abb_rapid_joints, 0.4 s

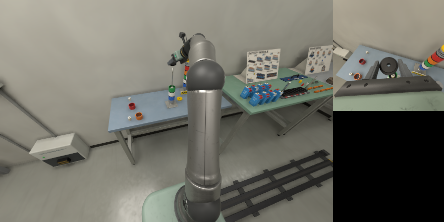R joints 8 28 -18 68 53 57 115, 732 -118 1119, 70 32 -63, 41 -91 0, 52. Torso joints 380. Base. Camera 12 128 1395, 70 -20 -69, -27 -96 0
MoveAbsJ [8.4,27.8,-18.0,67.5,53.0,56.9,115.3], vmax, fine, tool0;
g_MoveTo 52.4;
Set_torso [379.5];
Set_base [0.0,0.0,0.0];

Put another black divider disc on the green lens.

MoveAbsJ [9.4,30.5,-18.0,63.9,52.9,58.6,115.7], vmax, fine, tool0;
g_MoveTo 42.6;
